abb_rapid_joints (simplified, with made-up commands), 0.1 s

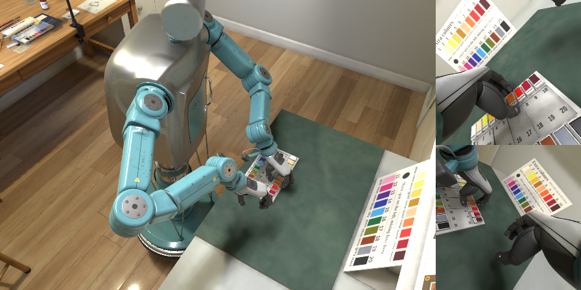R joints 68 79 -83 138 38 -58 60, 399 -267 122, 0 0 -100, 97 23 0, 44, tips 15 17 124, 21 76 125, 4 76 126. L joints 59 1 -82 87 17 -79 68, 462 -97 33, -1 0 -100, -96 28 1, 35, tips 15 -21 124, 21 -71 125, 4 -71 125. Torso joints 296. Base. Camera 446 -887 1102, -17 64 -75, 96 27 1
T_ROB_R: MoveAbsJ [68.2,78.7,-82.6,138.5,37.9,-57.7,59.7], v10, fine, tool0;
T_ROB_R: g_MoveTo 43.8;
T_ROB_R: Set_thumb [15.4,17.1,124.3];
T_ROB_R: Set_index [20.9,75.9,125.3];
T_ROB_R: Set_middle [4.4,75.9,125.6];
T_ROB_L: MoveAbsJ [59.0,1.2,-82.0,87.4,17.1,-79.2,68.1], v10, fine, tool0;
T_ROB_L: g_MoveTo 35.3;
T_ROB_L: Set_thumb [14.8,-21.1,123.9];
T_ROB_L: Set_index [21.1,-71.3,125.2];
T_ROB_L: Set_middle [4.2,-71.5,125.2];
Set_torso [295.6];
Set_base [0.0,0.0,0.0];

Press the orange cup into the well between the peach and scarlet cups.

T_ROB_R: g_MoveTo 44.0;
T_ROB_R: Set_thumb [15.5,16.9,124.3];
T_ROB_R: Set_middle [4.5,76.0,125.6];
T_ROB_L: MoveAbsJ [60.0,1.3,-80.9,89.1,18.2,-81.3,67.5], v100, fine, tool0;
T_ROB_L: g_MoveTo 31.8;
T_ROB_L: Set_thumb [14.8,-27.1,123.9];
T_ROB_L: Set_index [21.1,-66.3,125.2];
T_ROB_L: Set_middle [4.2,-67.5,125.2];
Set_base [0.1,0.1,0.0];
